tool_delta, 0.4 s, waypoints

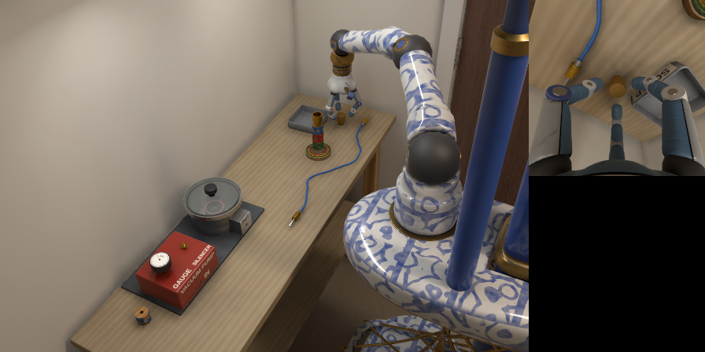R 167 1018 1505, -1 100 0, -95 -1 32, 49, tips 0 -32 147, 29 16 146, -28 16 147. Base. Camera 1066, -6 64 76, 100 9 0

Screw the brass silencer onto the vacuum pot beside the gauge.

R500501515500500500486t500508498i491495498m509495497 B500500500
